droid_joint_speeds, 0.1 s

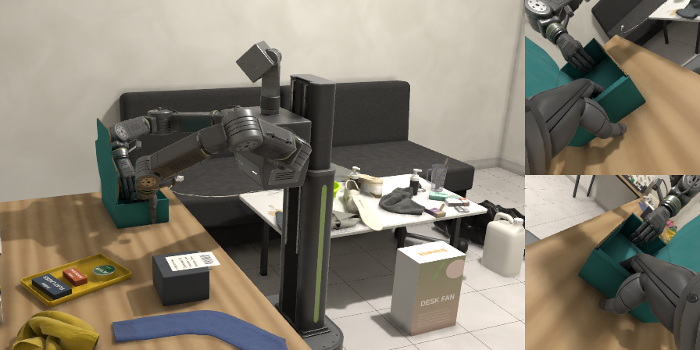R joints 84 43 -83 91 115 -71 -46, 500 -106 803, -10 -2 -99, -3 100 -2, 35, tips 12 15 104, 18 63 105, 3 63 106, -11 64 102, -23 66 92. L joints -57 146 38 93 -17 47 104, 496 126 804, -9 0 -100, 1 100 0, 35, tips 13 -16 104, 17 -63 106, 3 -63 105, -11 -64 102, -23 -66 91. Torso joints 531. Base. Camera 923 1803 1499, -41 -86 -31, -91 42 3

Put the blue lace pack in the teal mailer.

[0.27, 0.15, -0.03, 0.26, 0.04, 0.10, 0.30, 0.56, 0.000, 0.000, 0.000, 0.000, 0.000, 0.000, 0.000, 0.000, 0.000, 0.000, 0.000, 0.000, 0.000, 0.000, 0.000, 0.33, -0.16, 0.04, 0.25, -0.16, -0.06, 0.31, 0.56, 0.000, 0.000, 0.000, 0.000, 0.000, 0.000, 0.000, 0.000, 0.000, 0.000, 0.000, 0.000, 0.000, 0.000, 0.000, 0.003, 0.000, 0.000, 0.00]
